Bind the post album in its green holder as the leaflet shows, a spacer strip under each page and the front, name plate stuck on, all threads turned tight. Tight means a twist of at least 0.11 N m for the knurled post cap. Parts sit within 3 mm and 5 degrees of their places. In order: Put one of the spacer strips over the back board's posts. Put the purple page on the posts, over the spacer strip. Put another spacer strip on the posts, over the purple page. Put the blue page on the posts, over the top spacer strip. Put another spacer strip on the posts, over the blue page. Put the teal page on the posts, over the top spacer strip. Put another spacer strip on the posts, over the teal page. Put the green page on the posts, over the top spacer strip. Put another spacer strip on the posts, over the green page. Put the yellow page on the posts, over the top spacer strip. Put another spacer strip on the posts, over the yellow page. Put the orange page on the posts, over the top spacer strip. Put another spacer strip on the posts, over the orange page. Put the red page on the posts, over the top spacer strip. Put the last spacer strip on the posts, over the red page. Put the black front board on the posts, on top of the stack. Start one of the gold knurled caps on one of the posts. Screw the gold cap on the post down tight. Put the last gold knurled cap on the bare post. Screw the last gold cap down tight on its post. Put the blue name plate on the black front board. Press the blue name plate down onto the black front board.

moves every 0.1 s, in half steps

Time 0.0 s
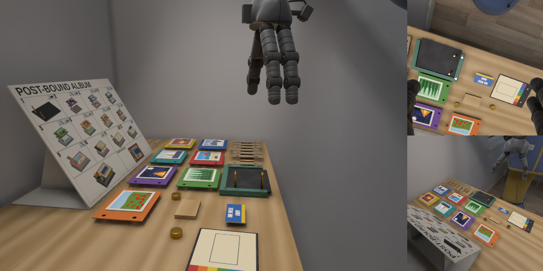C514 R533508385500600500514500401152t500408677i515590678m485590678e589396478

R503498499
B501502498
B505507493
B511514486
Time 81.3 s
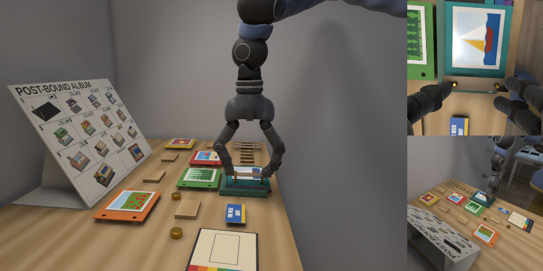C514 R528555403502600500599498488068t500454676i515551678m485538674e601433473

R501508498
R501520498
R502522496
R500516496
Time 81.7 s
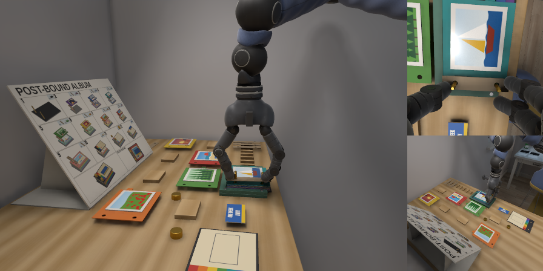C514 R528559403502600500599498488068t500454676i515551678m485538674e599435473

R499508497
hold
hold
R502496496
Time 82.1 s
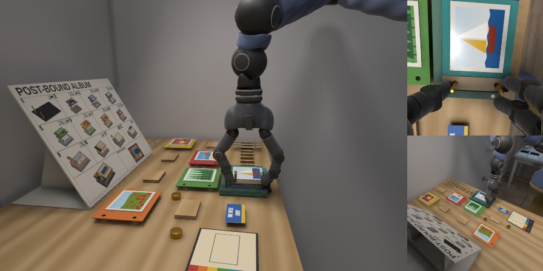C514 R528560403502600500599498488068t500454676i515551678m485538674e599436473

Re504496500
hold
Rt500503500i500496500
Rt500500501i500499500
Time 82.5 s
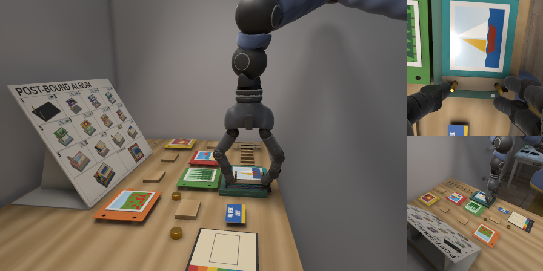C514 R528560403502600500599498488068t500454676i515551678m485538674e599435473

Rt500498501i500502500m500502503
Rt500497500i500503500m500503504
Rt500495500i500505500m500504504
Rt500495500m500504502
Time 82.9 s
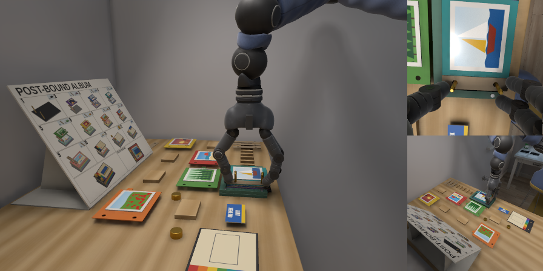C514 R528560403501600500599498488075t500451677i515555678m485542678e599435473

Rt500496500i500501500
Rt500497500i500498500m500501500
Ri500497500
Rt500498500
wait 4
Rt500501500
hold
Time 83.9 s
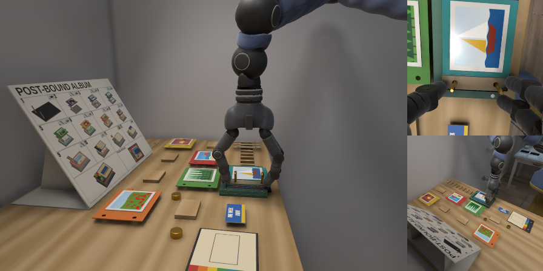C514 R528560403501600500599498488078t500447677i515553678m485543678e599435473

hold
hold
hold
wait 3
R501476498t500493500i500506500m500511500
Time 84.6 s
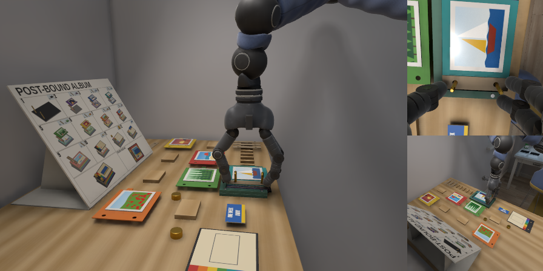C514 R528560403502600500599498488078t500448677i515553678m485544678e599435473

R498456499502496501500t500487500i500512500m500519500
R490454502502484501500i500511500m500518500
R483466508500470500500t500492500m500512500
R476478514500464500500
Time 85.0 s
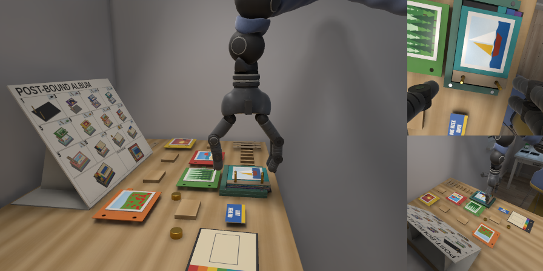C514 R526552404501600500600499500105t500435677i515564678m485562679e601431472

R476486515500462500500e502492496
R476490514500464500500
R479492513500464500500
R479494513500464500500
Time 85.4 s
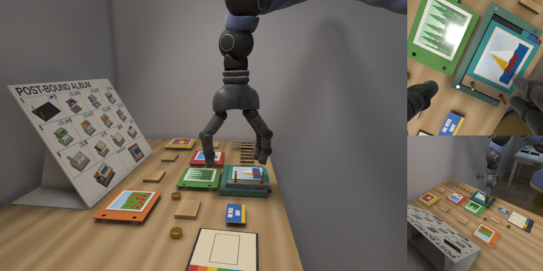C514 R520550408501600500595499531107t500434677i515564678m485563679e600429471

R479496513500464500500
R479496513499462502500e498500499
R480496511499462502500e498498499
R482496512501464503500e496500498
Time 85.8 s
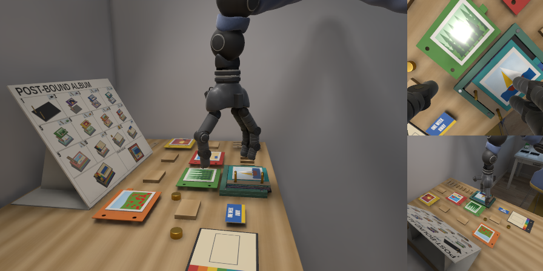C514 R516550411501600500583499556107t500434677i515564678m485563679e599428470

R482498512502464501500e496502500
R482498512500464500500e495500498
R480498511500464500500
R480498511499464502500
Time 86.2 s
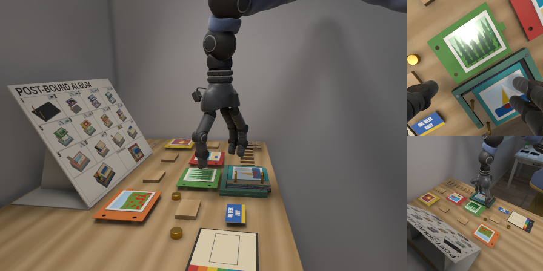C514 R511550414501600500565499576107t500434677i515564678m485563679e597428469

R480498511499464502500
R479498513499464502500
R477500512500462500500
R476502514502462501500
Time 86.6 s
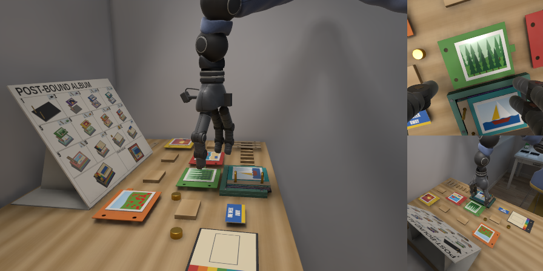C514 R506550417500600500541500591107t500434677i515564678m485563679e595428469

R476504514502464501500e487496494
R476508515500464500500
R473510516499466502500
R473518516499476502500
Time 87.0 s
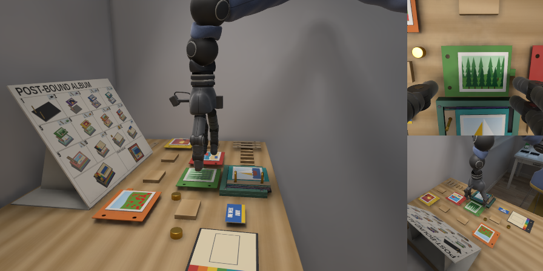C514 R501552421500600500518500598107t500434677i515564678m485563679e592428468

R478520514500488500500
R485512509502496501500
hold
hold
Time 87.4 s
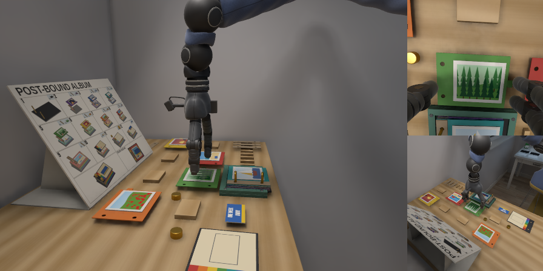C514 R498556423500600500513500599107t500434677i515564678m485563679e589429467

hold
R502498496500500500500
hold
hold
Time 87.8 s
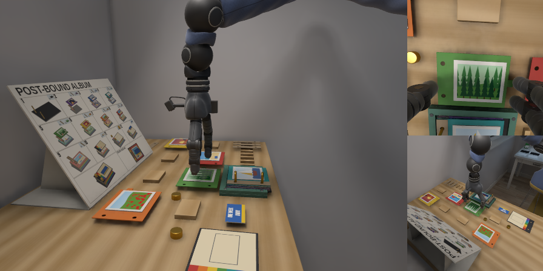C514 R498556423500600500513500599107t500434677i515564678m485563679e589429467

R502498496
hold
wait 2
R503510497500498500500
R504522495
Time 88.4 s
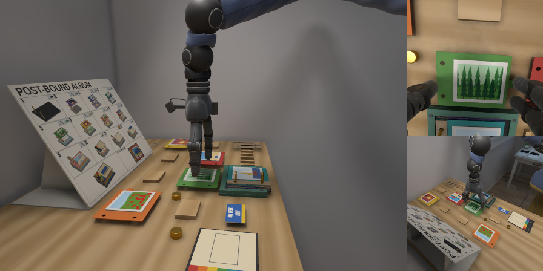C514 R499557423500600500512500599107t500434677i515564678m485563679e589430468

R504530495
R502528496
R502522496
R502514496
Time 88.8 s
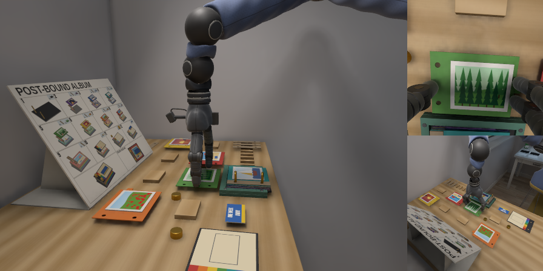C514 R499563423500600500512500599107t500434677i515564678m485563679e587433469

R501506498e497504501
Rm500501500
hold
R501502498m500501499
Rt500505500i500497500m500497500
Ri500496500m500496500
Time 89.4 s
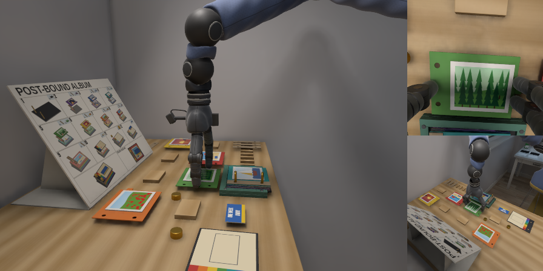C514 R499564423500600500512500599107t500434677i515564678m485564678e587433468

Ri500495500m500495500
Rm500495500
Rt500498500i500495500m500495500
Ri500495500m500495500
Rt500500501i500499500m500498500
Rt500504500i500497500m500496500
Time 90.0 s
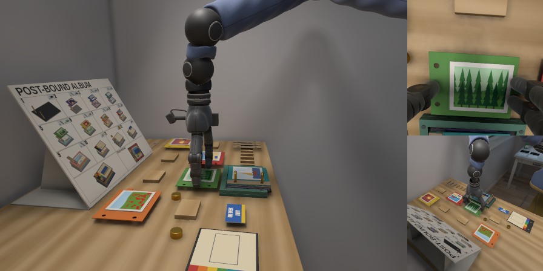C514 R499564423500600500512500599101t500436677i515560678m485560677e587433468

R502500496t500506500i500497501m500496501
R502490496t500506500i500495501m500495501
R501478498t500506500m500493501
R501460498t500507500i500494500
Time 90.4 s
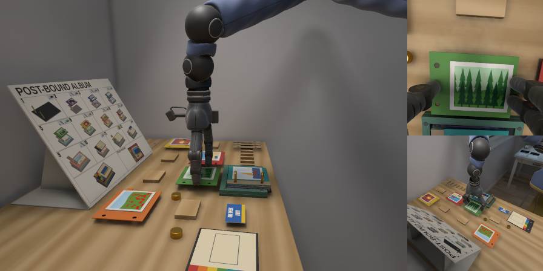C514 R499561423500600500512500599100t500437677i515559678m485559678e588432468

R503446497
R512436497t500509500i500494500m500492500
R525432498e538466497
R555444500
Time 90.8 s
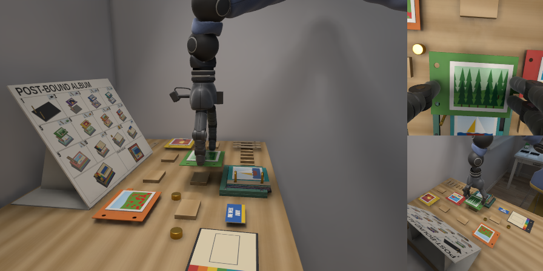C514 R501550423500600500512500599099t500437677i515559678m485559678e594426468

R582462502
R595482503
R592498504
R580512503e569520522
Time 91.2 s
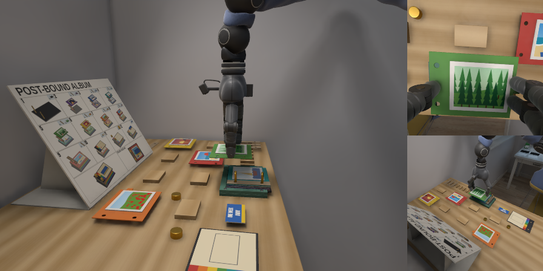C514 R520545424499600500512500599099t500437677i515559678m485559678e612427473

R565518501e554520517
R549522498e537520515
R534522498e525522513
R518512499
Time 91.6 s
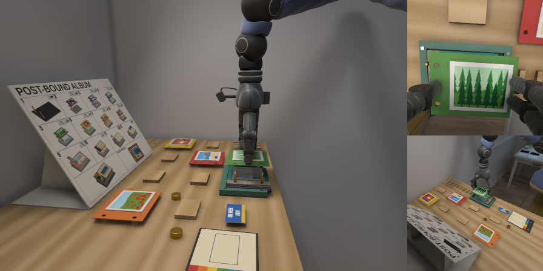C514 R531551425500600500512500599099t500437677i515559678m485559678e620430475

hold
hold
R500498496500498500500
hold
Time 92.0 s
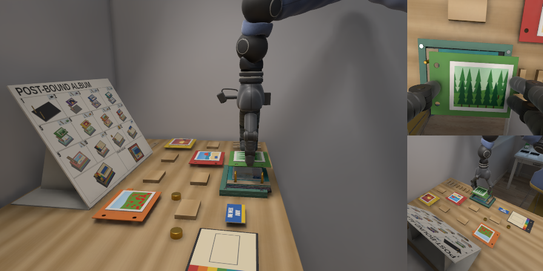C514 R531551425500600500511500599099t500437677i515559678m485559678e621431476

hold
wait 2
R500498485
R497498472502500501500
R495498472
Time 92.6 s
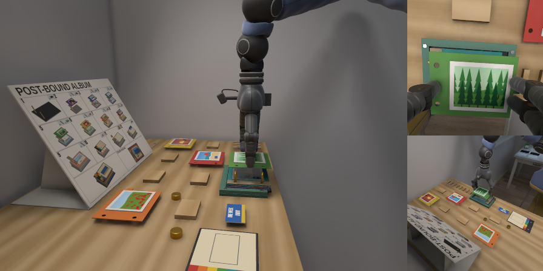C514 R531551422500600500511500599099t500437677i515559678m485559678e619430475

R495498476502502501500
R499498487
R501498494500500500500
hold
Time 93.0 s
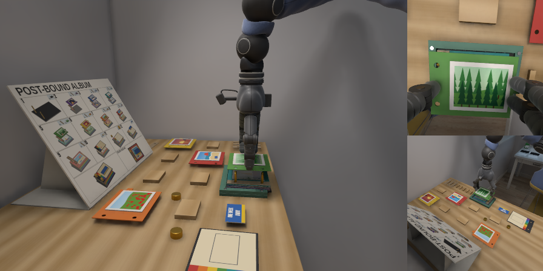C514 R531551419499600501512499599099t500437677i515559678m485559678e616430475

hold
R502500496
R502502496
R501504498
R501504498
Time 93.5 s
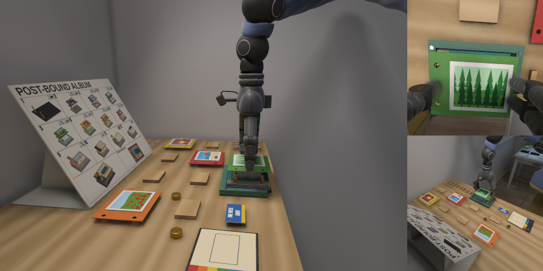C514 R531552419500600501512499599099t500437677i515559678m485559678e616430475

R501506498
R499506497
R500506496
R502506496
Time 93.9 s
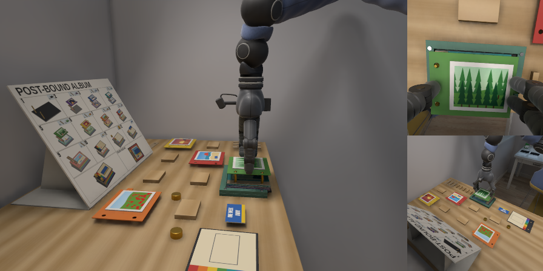C514 R530554419500600501512499599099t500437677i515559678m485559678e615431475

R502504496
hold
hold
hold
R501508498
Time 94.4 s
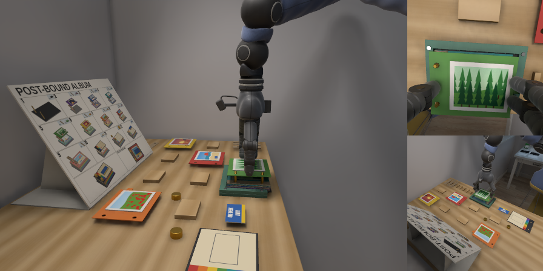C514 R530555419500600501512499599099t500437677i515559678m485559678e615432475

R501518498e497508503
R501520498
R501514498
R502506496
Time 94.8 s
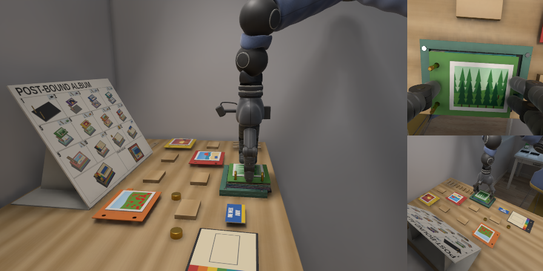C514 R530559419500600501512499599099t500437677i515559678m485559678e613433475

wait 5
R501496498
hold
hold
hold
R499498497t500505500i500497500m500496500
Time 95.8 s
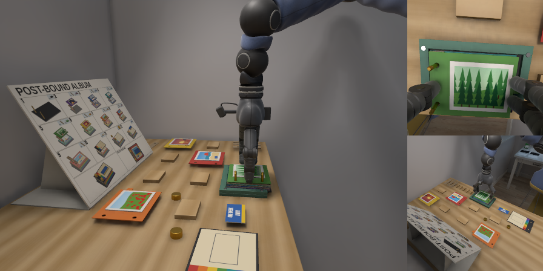C514 R531559419500600501512499599099t500437677i515559678m485559678e614433476

Rt500501500i500500499m500501500
Rt500498500i500502500m500502500
Rt500497500i500503500m500503500
Rt500495500i500505500m500505500
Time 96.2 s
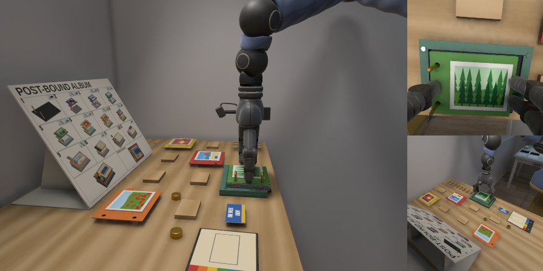C514 R530559419500600501512499599102t500436677i515561678m485561678e613433475

Rt500497500i500504500
hold
hold
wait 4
R503480508t500508500i500492500m500492500
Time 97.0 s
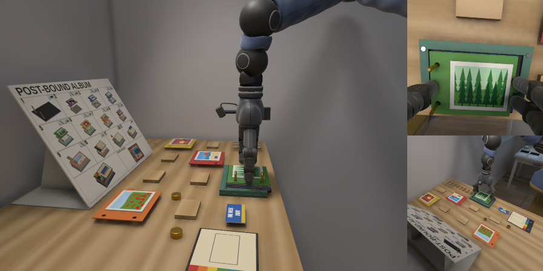C514 R530559419500600501512499599108t500433677i515564678m485564678e613433475

R505466524i500488500m500489500
R508470545500508500500m500489500
R510486561500520500500t500507500i500495500m500496500
R508494565501528498500t500497500e543518512
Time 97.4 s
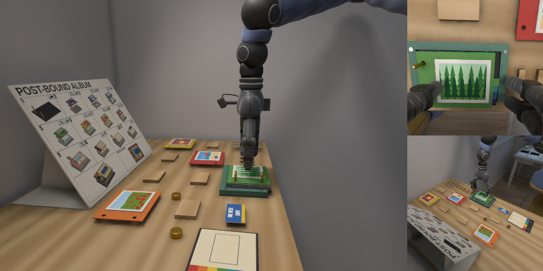C514 R532554428499600500518500598090t500442677i515554678m485554678e623434477

R509496559501534498500t500501500i500497500m500497500e536512507
R508498552503538499500t500501500i500499500m500498500
R507498547502538501500t500505500
R508498545502536501500t500501500
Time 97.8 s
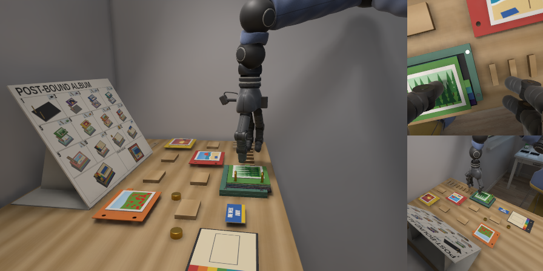C514 R533554441500600500544500590087t500443677i515552678m485552678e630437479

R507498543503536499500t500503500i500497500m500497500
R506498540501538498500i500501500m500500499
R506496540500538500500t500503500i500498500m500498500e521508503
R506496540502536501500t500501500i500501500m500501500e521508503
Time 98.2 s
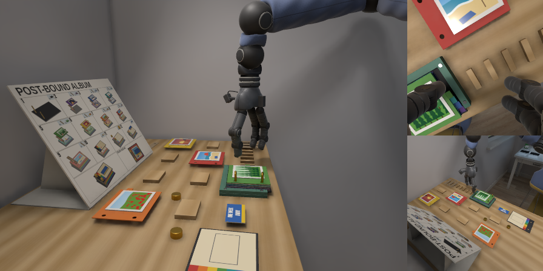C514 R535555450500600500567500574083t500446677i515552678m485551678e635440480

R506496540503536499500m500501500
R507498538501536498500
R504498539502536501500
R506498540502536501500
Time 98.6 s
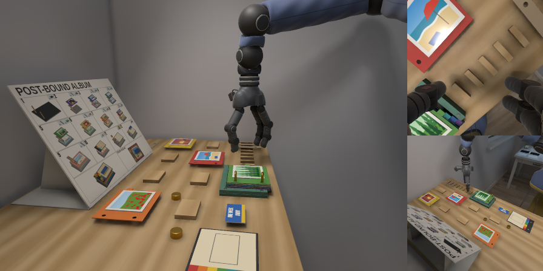C514 R536555458501600500582500557083t500446677i515552678m485552678e638442481

R507496538502536501500
R506496540500538500500e514510502
R505496542500538500500
R507496543503536499500
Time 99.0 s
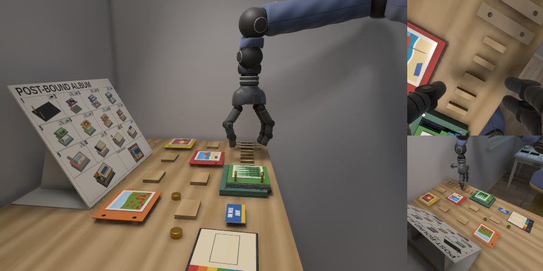C514 R537555469500600499596500528083t500446677i515552678m485552678e642445481

R508498545503536499500
R507498547500536500500
R508498552500536500500
R509498559502534501500e510508502
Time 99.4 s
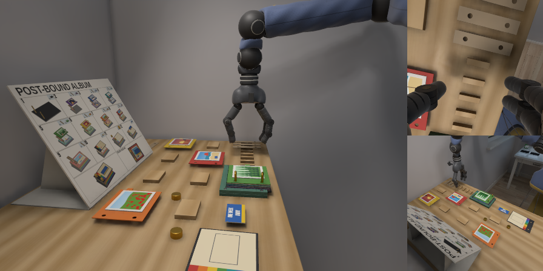C514 R538555478500600499600500505083t500446677i515552678m485552678e645447482

R510500561503530499500
R509500554503518499500
R506502544
R505500524502500501500
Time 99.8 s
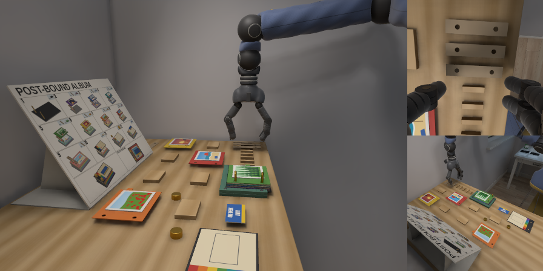C514 R540555492500600499599499487083t500446677i515552678m485552678e646448482

hold
hold
hold
R498508499
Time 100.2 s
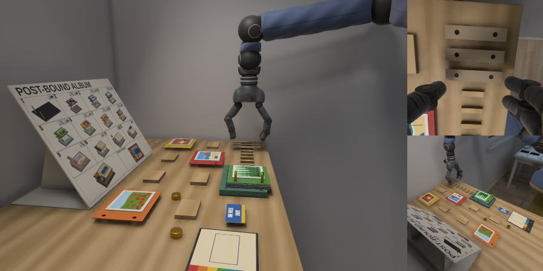C514 R540556493500600500599500487083t500446677i515552678m485552678e646449482

R500522500502498501500
R500528500
R501526498
R502520496
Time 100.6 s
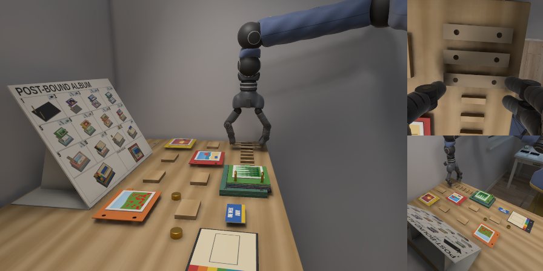C514 R540561494500600500599500488083t500446677i515552678m485552678e645451483

R502514496
R501506498
R501500498
hold
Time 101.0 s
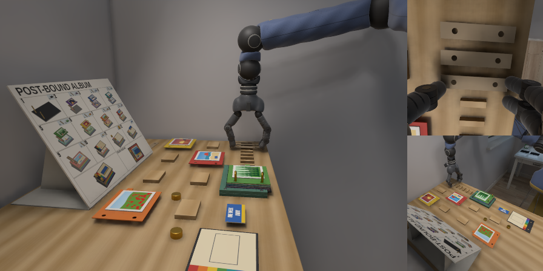C514 R540563494500600500599500488083t500446677i515552678m485552678e645452483

hold
Rt500505500i500495500m500495500
hold
Rm500495500
Rt500505497i500495499m500495497
Rt500503498i500499500m500498499
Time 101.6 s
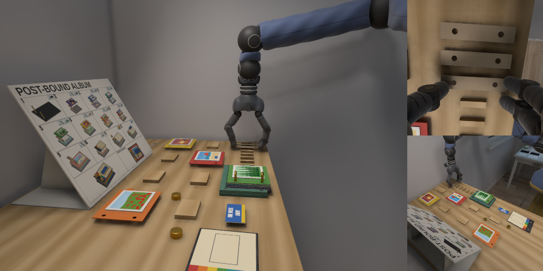C514 R540563494500600501599500488075t500451676i515550678m485547677e645452483

Rt500502500i500497500m500499500
Rt500505501i500495500m500498501
Rt500507501i500493500m500496501
R502494496e496496498
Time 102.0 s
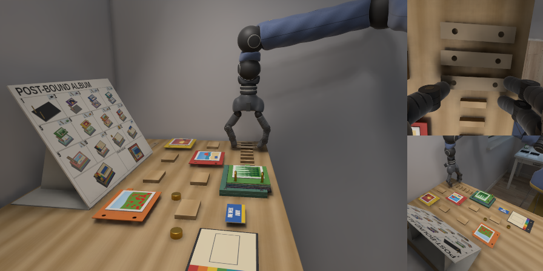C514 R540564494500600501599500488072t500452676i515550677m485544677e645452483

R502484496t500508500i500491500m500496500
R501470494t500507499
R500458485i500489499
R498458466
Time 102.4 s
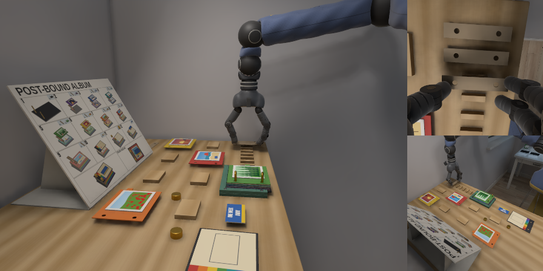C514 R540560493500600500599500488070t500454677i515551678m485541677e646450482

R492468444
R489480423e490486498
R489488407e482484496
R488490398e481488498
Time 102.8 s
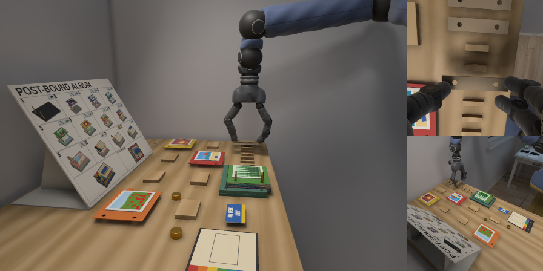C514 R538554478500600501599501488070t500453676i515551678m485540677e644446482

R487490396e477488498
R488492394e470486498
R487492396e464488497
R487492396e460486495
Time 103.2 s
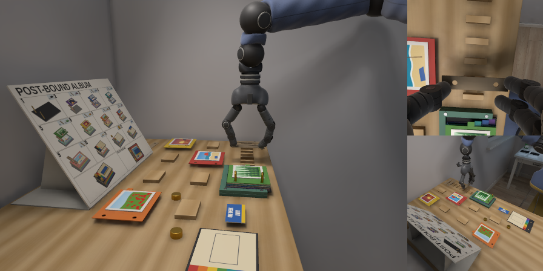C514 R536553459500600501599500488070t500453676i515551678m485540677e637442481

R486492393e457482494
R488492394e453482492
R488492394e448478490
R487492398
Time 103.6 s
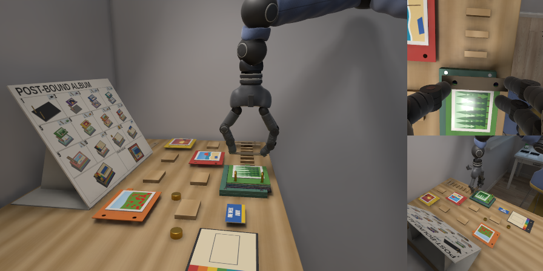C514 R533552434500600501599500488070t500453676i515551678m485540677e626437478

R487492402
R488494414
R490494425e455486489
R493494438e464486488
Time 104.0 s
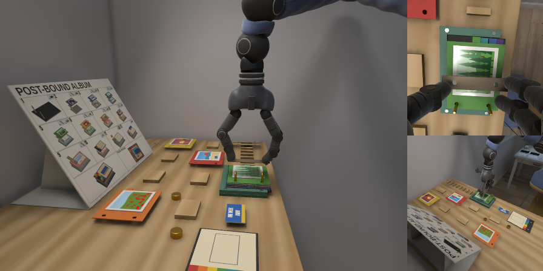C514 R530551416500600501599500488070t500453676i515551678m485540677e613432475

R494494449
R496496465
hold
hold
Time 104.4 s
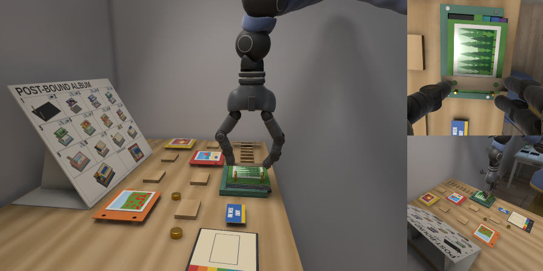C514 R529551408500600501599500488070t500453676i515551678m485540677e608430473

hold
R502498496
hold
hold
